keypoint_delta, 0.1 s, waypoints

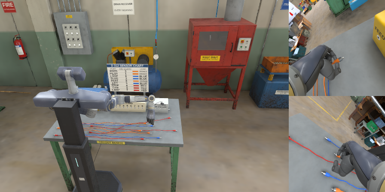R 46 1155 1438, 3 100 0, -10 0 -99, 9, tips 18 30 106, 18 64 108, 6 43 74, -10 40 66, -21 39 59. L -770 1179 1654, 6 100 4, 98 -6 17, 0, tips 18 -36 105, 18 -58 107, 7 -45 63, -10 -43 56, -22 -42 51. Base. Camera 1232, -2 51 86, 100 3 0

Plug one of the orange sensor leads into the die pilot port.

R500500500499500496500500505t500500499i500500499m500500500r500500500l500500500 L509498509499501496507500503t503484490i504516491m500500500r500500500l500500500 B501500500
